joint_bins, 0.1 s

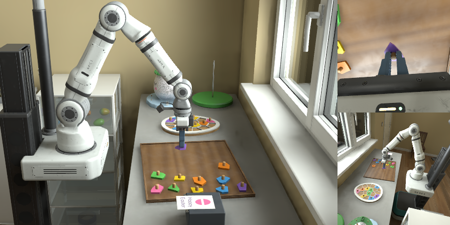R joints 3 21 123 -1 37 -1, 488 -25 83, 0 -1 -100, 3 100 -1, 11. Torso joints 409. Camera 407 -1610 809, 2 94 -35, 100 -2 0

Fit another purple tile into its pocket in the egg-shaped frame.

116 127 129 129 128 116 0 128
